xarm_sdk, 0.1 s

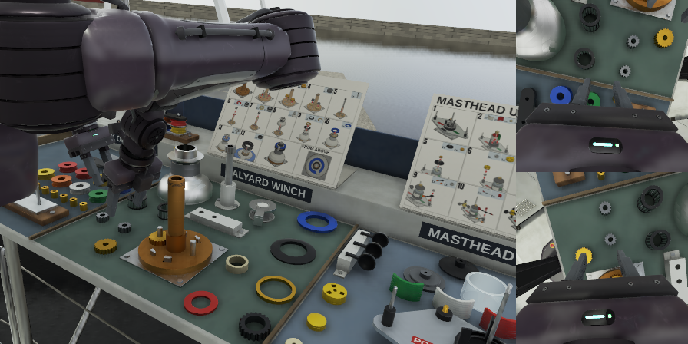R 411 57 88, 5 36 -93, 99 -14 1, 57. L 496 215 83, 6 -42 -91, -99 -13 0, 41. Base. Camera -148 -561 501, 82 44 -37, 50 -86 8
right.set_servo_cartesian([410.8, 56.9, 88.3, 179.6, -21.1, 82.4])
right.set_gripper_position(437)
left.set_servo_cartesian([495.8, 215.0, 82.6, -179.9, -24.9, -82.6])
left.set_gripper_position(318)
base.move(0.0, 0.0, 0.0)

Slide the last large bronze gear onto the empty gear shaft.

right.set_servo_cartesian([374.2, 63.8, 58.6, 179.8, -30.0, 82.8])
left.set_servo_cartesian([495.9, 213.5, 82.7, -179.8, -24.8, -82.6])
